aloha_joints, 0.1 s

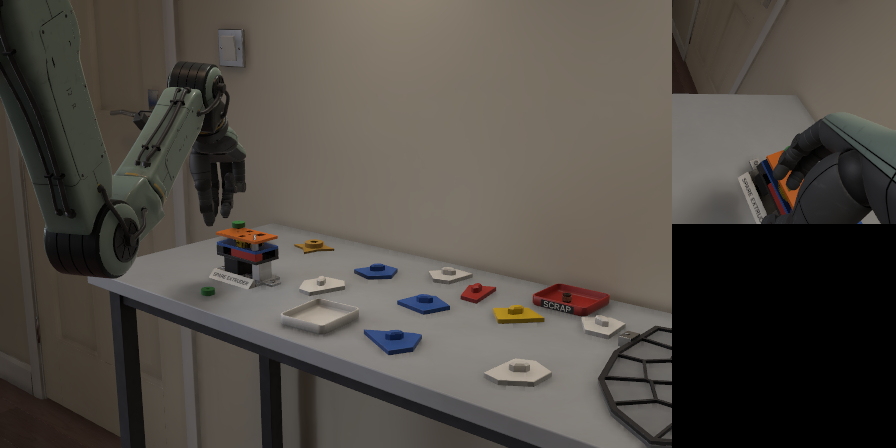R joints -25 12 113 6 -89 -8, 557 262 143, 1 0 -100, 82 57 0, 39, tips 19 27 149, 30 85 150, 8 85 150, -14 48 80. Torso joints 678. Camera -401 -961 499, 70 68 -24, 69 -72 -1
[-0.429, 0.218, 1.976, 0.103, -1.551, -0.147, 0.34, 0.019, 0.027, 0.149, 0.030, 0.085, 0.150, 0.008, 0.085, 0.150, -0.014, 0.048, 0.080, 0.678]

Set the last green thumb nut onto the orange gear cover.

[-0.382, 0.214, 1.974, 0.225, -1.575, -0.311, 0.34, 0.019, 0.027, 0.149, 0.030, 0.085, 0.150, 0.008, 0.085, 0.150, -0.014, 0.048, 0.080, 0.678]
